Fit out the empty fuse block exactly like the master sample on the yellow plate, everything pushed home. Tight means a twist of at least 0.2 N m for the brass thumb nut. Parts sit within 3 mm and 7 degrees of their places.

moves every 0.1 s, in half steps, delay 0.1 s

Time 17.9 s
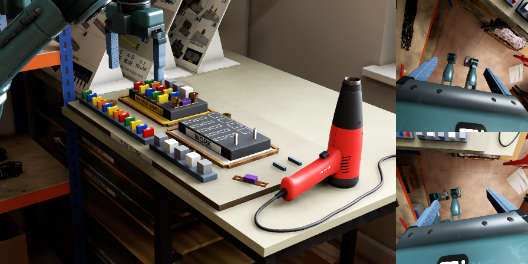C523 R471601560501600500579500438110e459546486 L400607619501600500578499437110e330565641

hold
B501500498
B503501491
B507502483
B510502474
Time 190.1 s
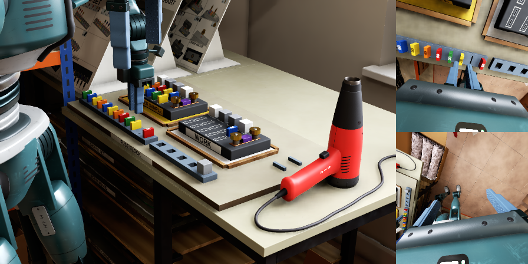C523 R481562461501600500474500403110e408507444 L463659649500600500558500418018e434549689

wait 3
L500500500
hold
hold
L501508502
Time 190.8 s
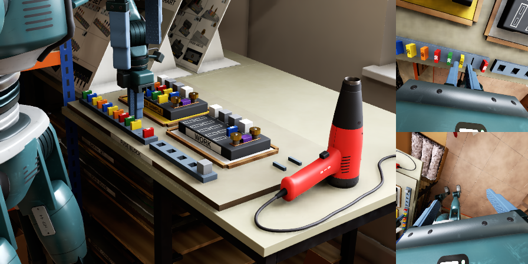C523 R481562461501600500474500403110e408507444 L463660649500600500558500418018e435550689

L500518504
L499526503
L500530500
L501524502
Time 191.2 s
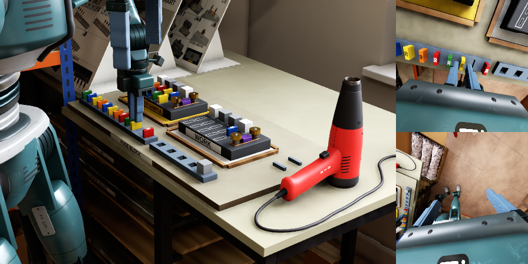C523 R481562461501600500474500403110e408507444 L463665649500600500558500418018e439553689

L500514500
L500506500
hold
hold
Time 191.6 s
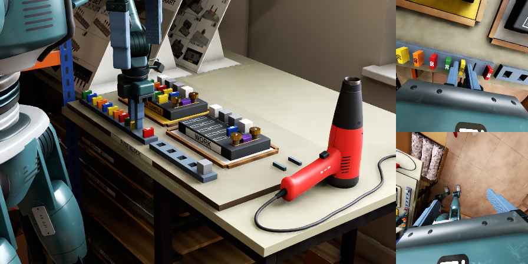C523 R481562461501600500474500403110e408507444 L463668649500600500558500418018e441554689

L500500500502500499482
hold
hold
hold
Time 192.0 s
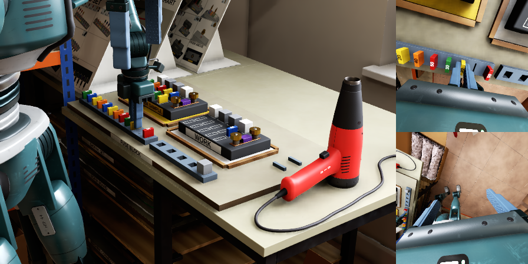C523 R481562461501600500474500403110e408507444 L463668649500600501558500418008e441554689

hold
hold
L500484500
L502466499
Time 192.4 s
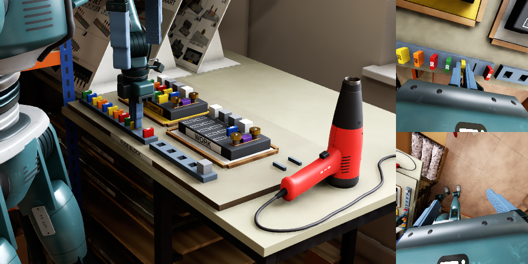C523 R481562461501600500474500403110e408507444 L463666649500600500558500419008e440553689

L516444496
L535430491498500501500e459480499
L566448483
L594476477500500500500
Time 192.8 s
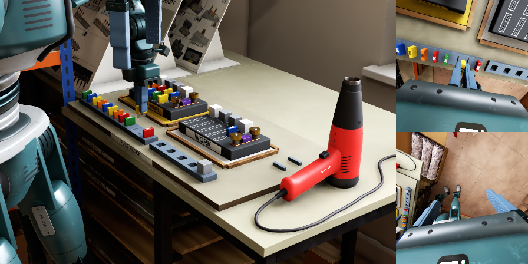C523 R481562461501600500474500403110e408507444 L471654647500600500558500419008e434550689

L608494473
L610498475
L608500475
L606500474
